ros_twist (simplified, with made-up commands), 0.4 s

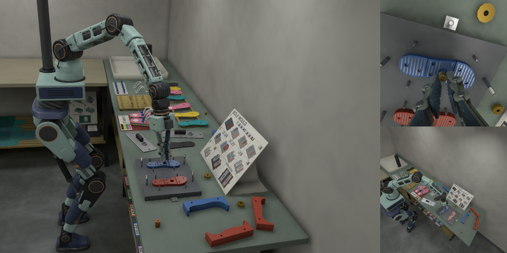R 413 -534 804, 9 -18 -98, 87 49 -1, 12. Base. Camera 99 -1838 1559, 28 87 -41, 96 -27 8

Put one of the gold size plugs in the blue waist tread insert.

twist: {linear: {x: -0.001, y: 0.000, z: -0.022}, angular: {x: 0.00, y: 0.00, z: 0.00}}
gripper: {position: 0.000}
cmd_vel: {linear: {x: 0.000, y: 0.000}, angular: {z: 0.000}}
